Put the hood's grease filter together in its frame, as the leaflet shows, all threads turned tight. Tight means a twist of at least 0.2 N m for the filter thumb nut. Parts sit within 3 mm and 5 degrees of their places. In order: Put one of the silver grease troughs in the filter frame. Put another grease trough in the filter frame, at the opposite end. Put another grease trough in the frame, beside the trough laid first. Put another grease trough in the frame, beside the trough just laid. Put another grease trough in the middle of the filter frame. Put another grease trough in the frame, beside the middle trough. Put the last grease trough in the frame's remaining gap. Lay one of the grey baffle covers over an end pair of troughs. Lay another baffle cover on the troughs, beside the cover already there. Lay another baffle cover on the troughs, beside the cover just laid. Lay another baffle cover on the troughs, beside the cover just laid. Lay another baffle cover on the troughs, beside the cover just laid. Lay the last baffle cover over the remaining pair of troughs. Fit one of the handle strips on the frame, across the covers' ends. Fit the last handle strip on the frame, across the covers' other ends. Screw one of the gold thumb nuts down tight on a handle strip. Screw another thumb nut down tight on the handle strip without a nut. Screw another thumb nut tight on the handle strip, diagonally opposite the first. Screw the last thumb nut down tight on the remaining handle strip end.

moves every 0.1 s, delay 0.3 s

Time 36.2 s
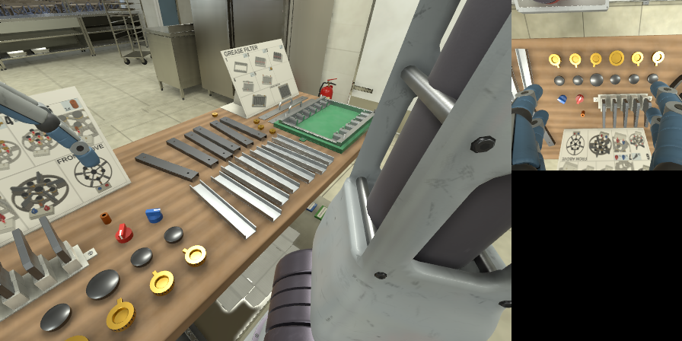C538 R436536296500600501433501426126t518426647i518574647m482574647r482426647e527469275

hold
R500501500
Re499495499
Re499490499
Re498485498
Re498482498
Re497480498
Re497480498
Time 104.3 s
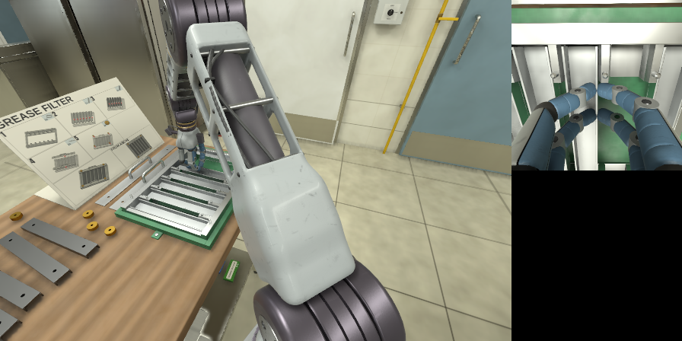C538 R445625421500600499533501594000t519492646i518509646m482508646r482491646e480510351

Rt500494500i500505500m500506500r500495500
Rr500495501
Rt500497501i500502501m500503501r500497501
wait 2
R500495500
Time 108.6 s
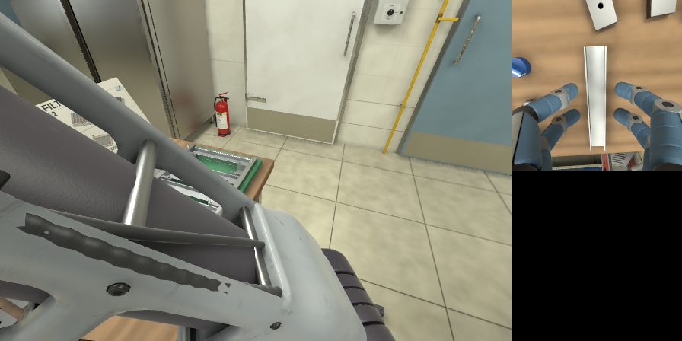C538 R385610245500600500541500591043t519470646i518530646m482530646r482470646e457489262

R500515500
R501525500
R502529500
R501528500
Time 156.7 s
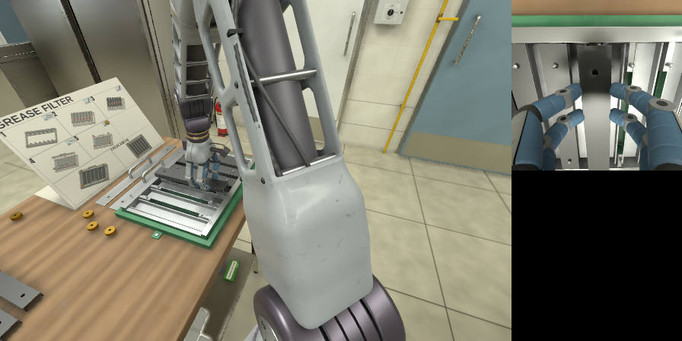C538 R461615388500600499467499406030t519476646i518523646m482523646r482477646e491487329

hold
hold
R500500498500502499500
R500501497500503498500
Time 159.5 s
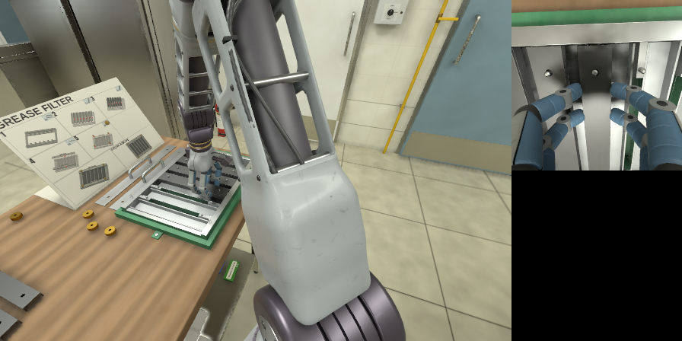C538 R462622389499600501464500407031t519476646i518523646m482524647r482477646e490489332

R498482498i500499500m500499500r500501500
R491472492t500499500i500502500m500502500r500499500
R481467483i500504500m500504500r500498500
R468476470t500497501r500497500
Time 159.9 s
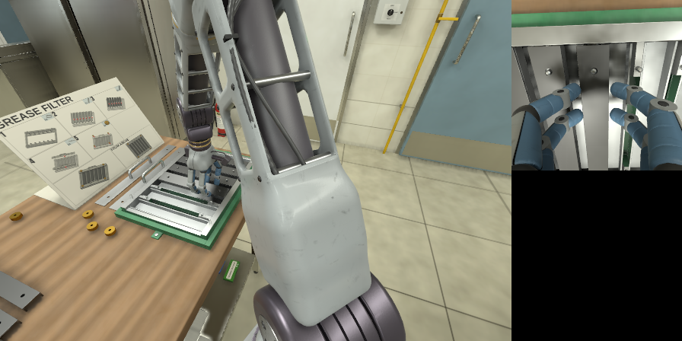C538 R461620388499600501464501407034t519474645i518524646m482525647r482474646e490489331

R458489460
R451498455
R451500454i500501500r500499500
R451501455
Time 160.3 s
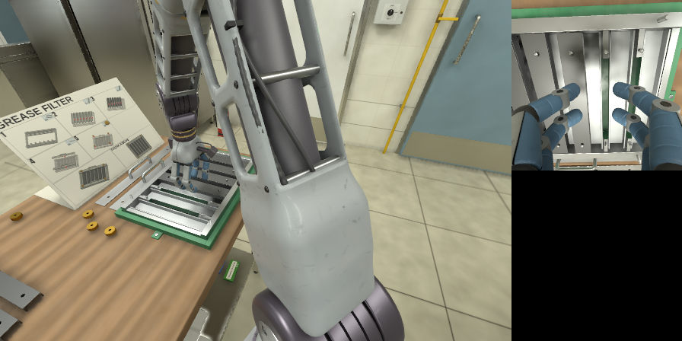C538 R452610380499600501464501407039t519472646i518528646m482528647r482472646e490483322

R451500455
R450500455499500500500
R450500454
R451501454
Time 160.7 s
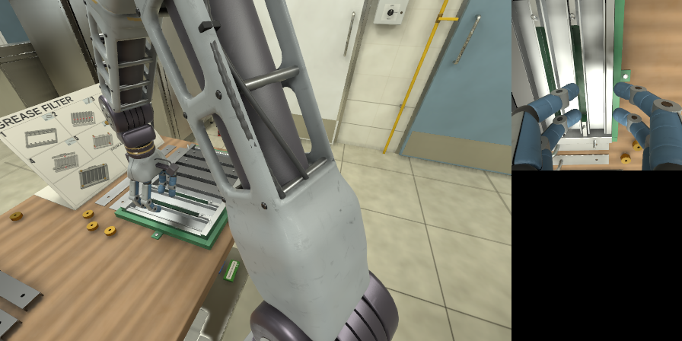C538 R432610361500600501464501407041t519472646i518529646m482529647r482471646e482482314

R451500454
R451500455
R451500455
R451501455499500500500
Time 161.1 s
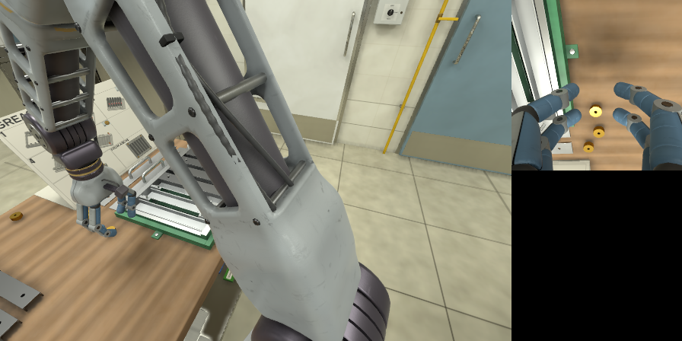C538 R412610343500600501464501407041t519472646i518529646m482529647r482471646e472484306

R451501454
R450501455
R451500455
R453501457
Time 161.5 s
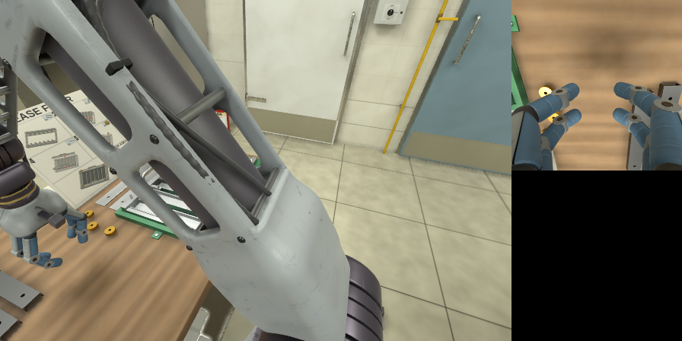C538 R391610324500600501464501407041t519472646i518529646m482529647r482471646e462488299

R458500461
R467500470
R477500479
R488501489
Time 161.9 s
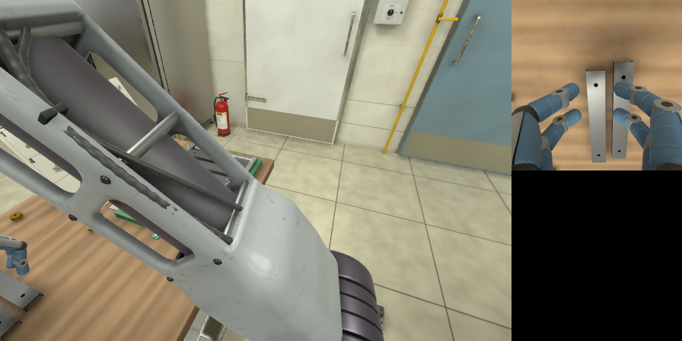C538 R372610307500600501464501407041t519472646i518529646m482529647r482471646e450495291

hold
hold
R500499500
hold
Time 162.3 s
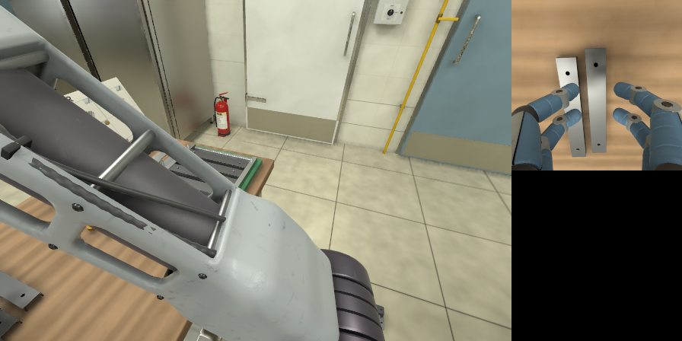C538 R363610299500600500464501407041t519472646i518529646m482529647r482471646e444500287

hold
R499507501
R499515502
R498525502
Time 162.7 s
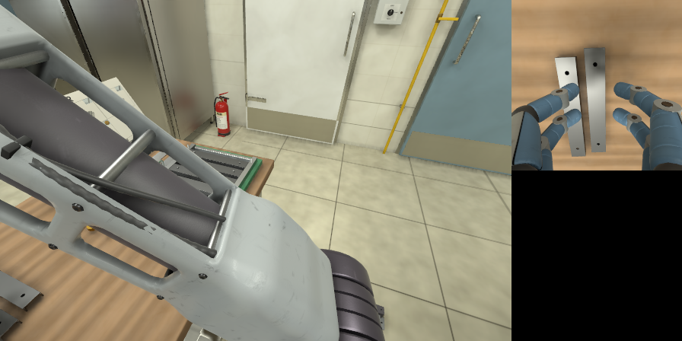C538 R363610299500600500464500407041t519472646i518529646m482529647r482471646e444500287

R499530501500499500500
R499530501
R500523501t500501500i500499500m500498500r500502500
R500517500t500504500i500496500m500495500r500505500
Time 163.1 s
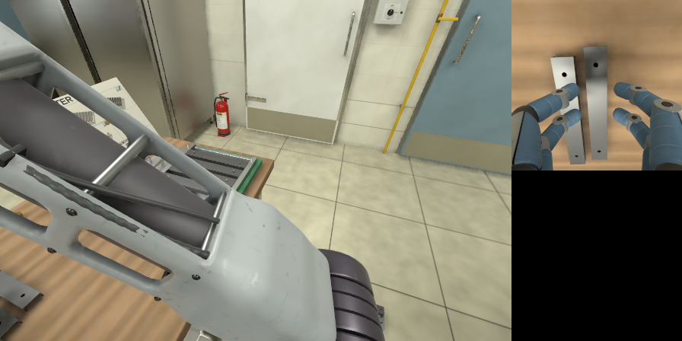C538 R363617299500600500464500407041t519472646i518529646m482529647r482471646e442502288

R500513499
R500509500t500504500i500496500m500495500r500505500
R500504500t500504500i500496500m500495500r500501500
Rt499500500i500499500m500498499
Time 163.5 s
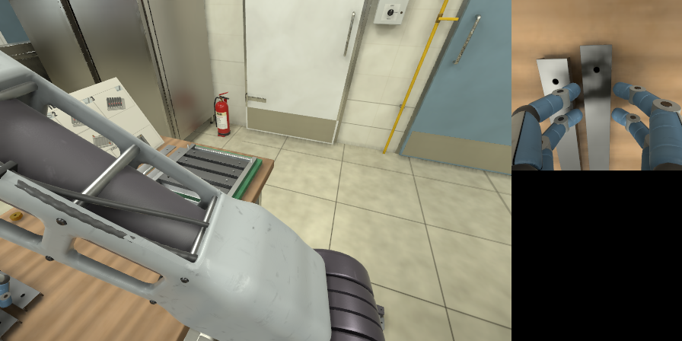C538 R363626300500600500465500406037t519474646i518527646m482526647r482474646e437507288

R500501500t500505499i500490498m500489497r500509498
Rt500511496i500482494m500481493r500518494
Rt500516494i500477491m500476491r500524491
hold
R500496500
R500489500
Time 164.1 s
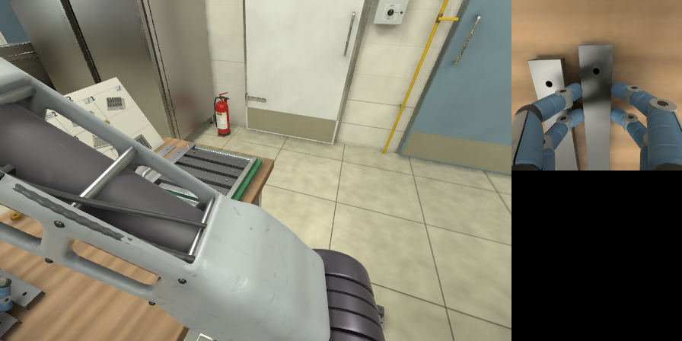C538 R362627300500600500465500406030t519477646i518523646m482523646r482477646e437508288

R501478501i500479492
R503467503
R513464511
R528470524
R541481535
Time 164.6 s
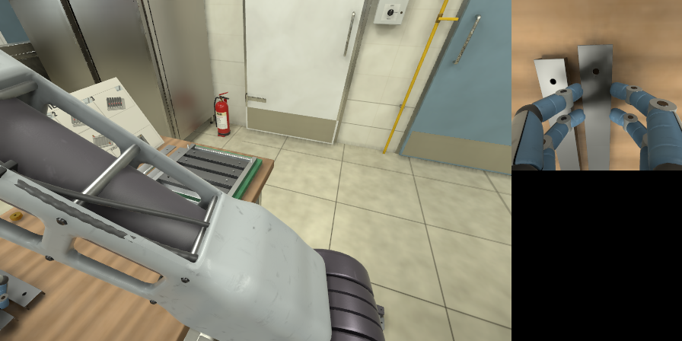C538 R363623300500600500465500406030t518477646i518523646m482523646r482477646e438506288

R548491540
R550498541
R550500542500499500500
R550499542
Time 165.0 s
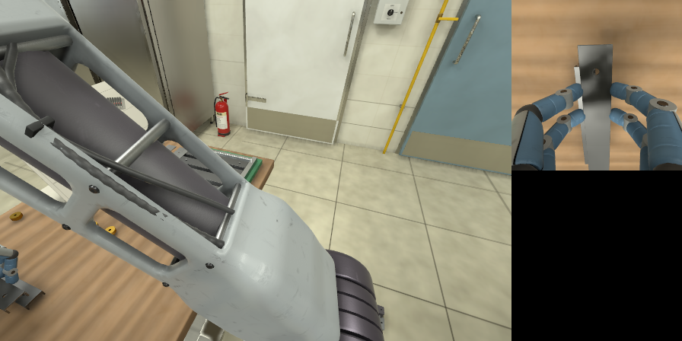C538 R373611308500600500465500406030t518477646i518523646m482523646r482477646e449496291

R550499541
R550499541
R550500541
R550499542
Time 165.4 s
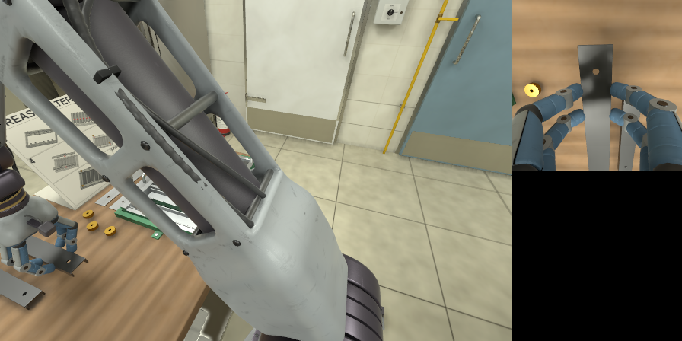C538 R393611325499600500466499406030t518477646i518523646m482523646r482477646e461488299

R550499542
R550499542501499499500
R551500541
R550501541
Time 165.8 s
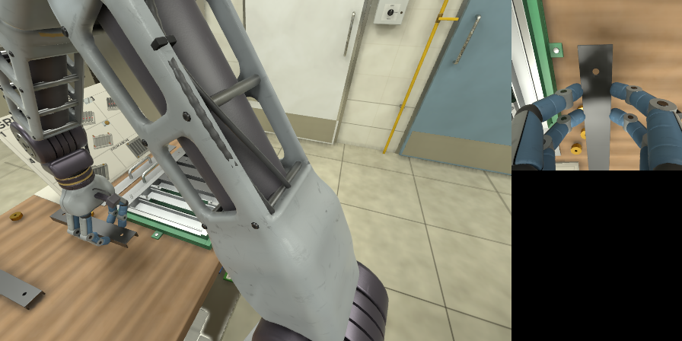C538 R414611341500600499466499406030t518477646i518523646m482523646r482477646e472484305

R550503542500500500500
R548506540
R545508537
R537508531
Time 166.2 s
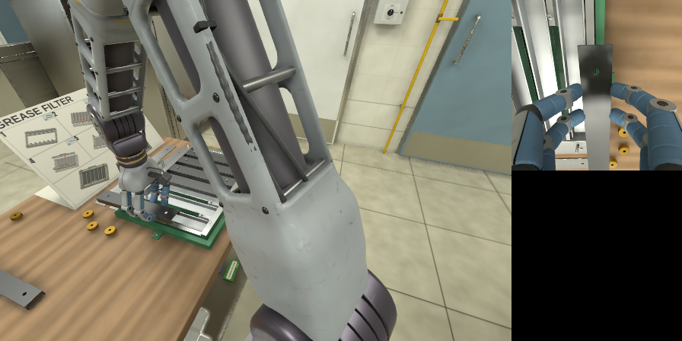C538 R434611358500600500467500406030t518477646i518523646m482523646r482477646e482482312

R528507524
R517505514
R507502506501499500500
hold
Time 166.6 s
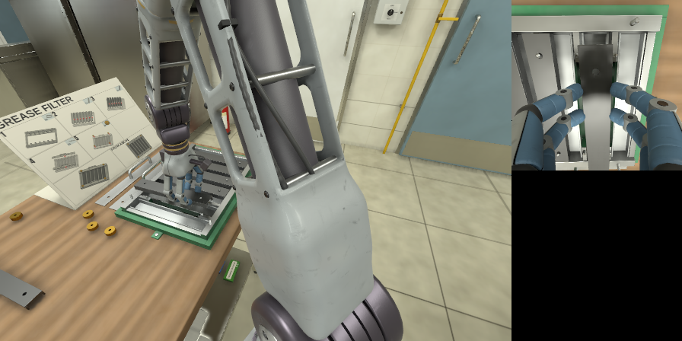C538 R453614373500600499467499406030t518477646i518523646m482523646r482477646e489483320

hold
hold
R500500499501502500500
R500501498501503499500
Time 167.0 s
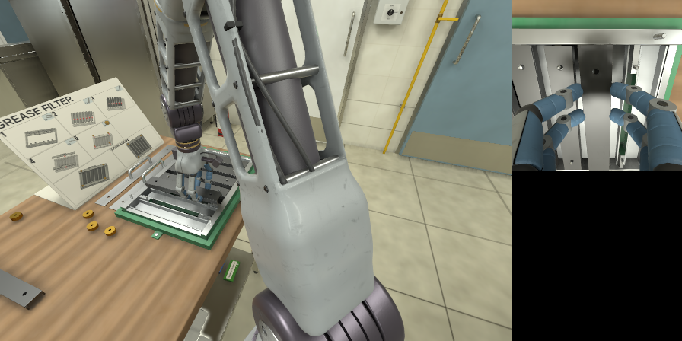C538 R457615377500600500468500405030t518477646i518523646m482523646r482477646e490483322

R500503498
R500505500499501498500
R500505500
R499505500499500499500
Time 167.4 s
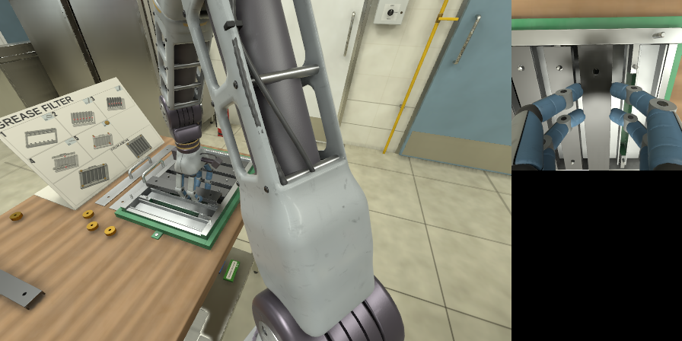C538 R457615377501600501466501406030t518477646i518523646m482523646r482477646e490483322

R499504500
R497504502500500501500
R498504501501500502500
R500506500502500503500
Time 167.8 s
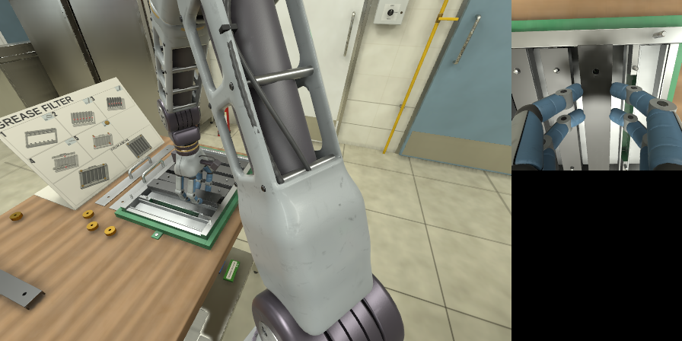C538 R457617376503600500465501406030t518477646i518523646m482523646r482477646e488485324

R501505500502500503500
R501505500501500503500
R501505500
R501505500
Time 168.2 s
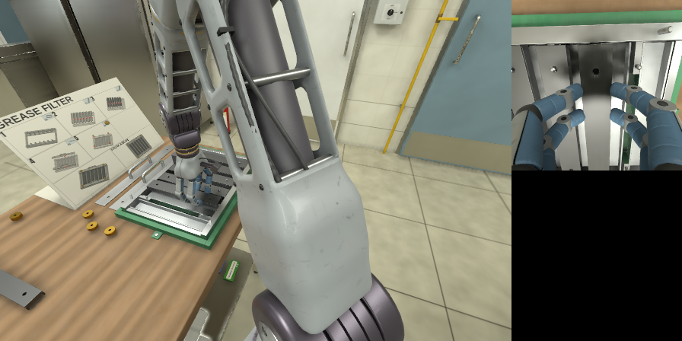C538 R456620377501600500465501406030t518477646i518523646m482523646r482477646e488485325

R500503500
R500502500
hold
hold
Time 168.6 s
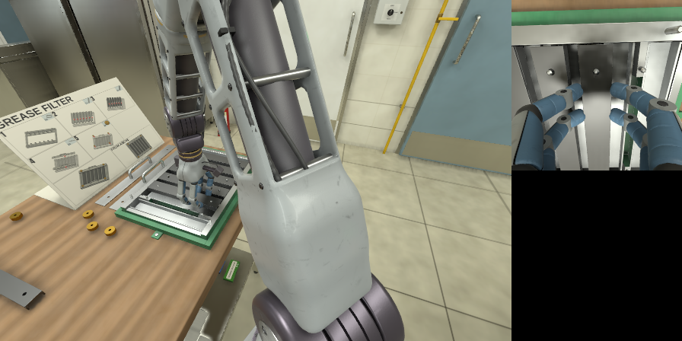C538 R457622377498600501465501406030t518477646i518523646m482523646r482477646e488486326

hold
R500500499t500507498i499489497m499488497r499512497
Rt500501500i500499500m500499500r500501500
R499500499t500499500i500501500m500501500r500499500
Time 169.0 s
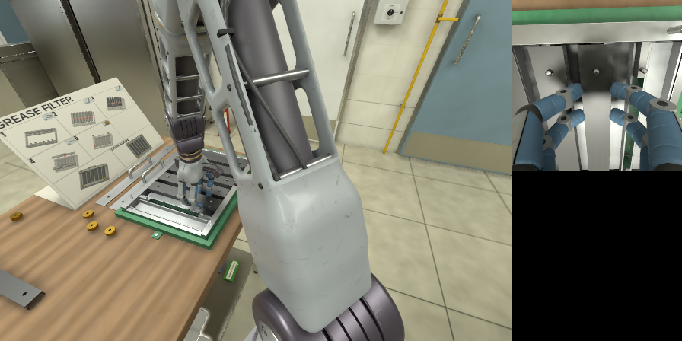C538 R457622377498600501465501406030t518477646i518523646m482523646r482477646e488486326

R499499499
R499492499t500499500i500501500m500500499r500500499
R499483498t500501500i500499500
R492472494t500498500i500502500m500503500r500498500
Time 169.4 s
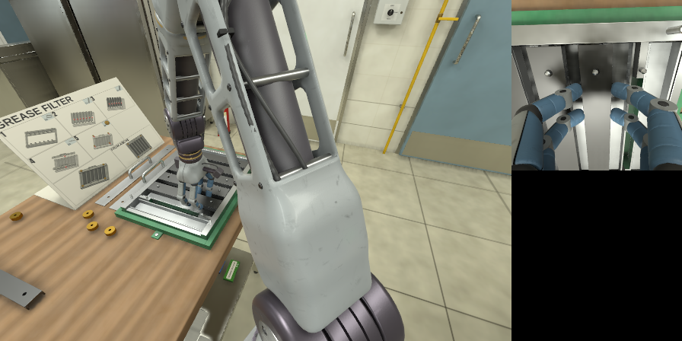C538 R457622376498600501465501406033t518476646i518525646m482525647r482476647e488486326

R483468488i500503500m500504500r500496500
R468476478t500497500
R456488469t500498500i500503500r500498500
R448498464
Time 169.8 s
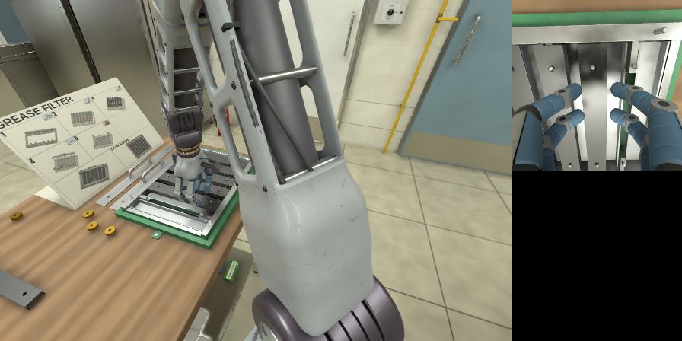C538 R455616375498600501465501406034t518475646i518525646m482525646r482475646e490483321

R448499463499500500500
R448501463
R448500464499500500500
R448501463
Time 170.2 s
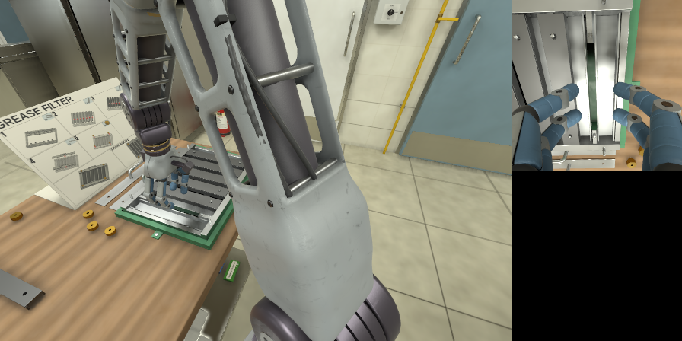C538 R439610364498600502465501406041t518472646i518529646m482528646r482472646e485481313

R448501463
R448501463499500500500
R448500464
R448500464
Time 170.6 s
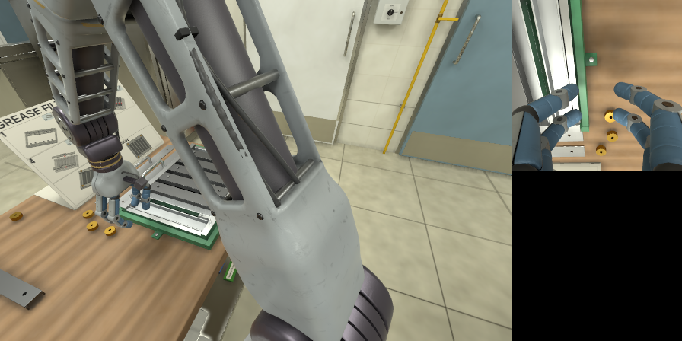C538 R418610349499600501465501406042t518471646i518529646m482529646r482472646e475483308

R448501464
R448501463
R449501464499501500500
R452501466
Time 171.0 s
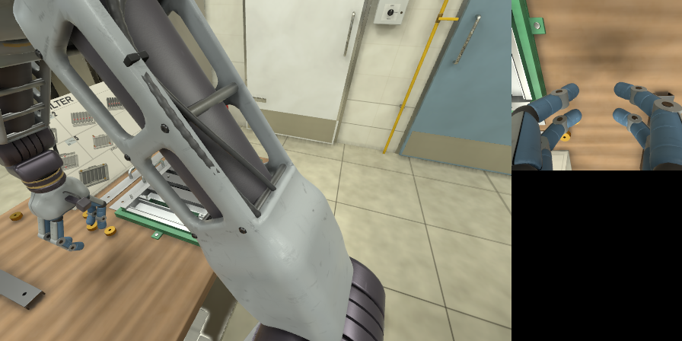C538 R397610335500600501465501406042t518471646i518529646m482529646r482472646e463488303

R456501469
R466500475
R476500483
R488500492
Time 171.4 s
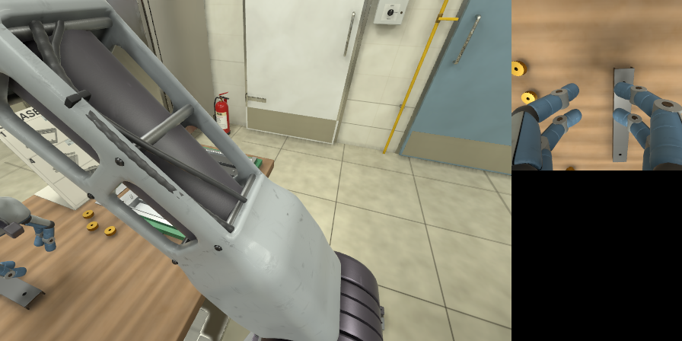C538 R376610320500600500464500407042t518471646i518529646m482529646r482472646e451495297

hold
R500500500500500500500
hold
hold
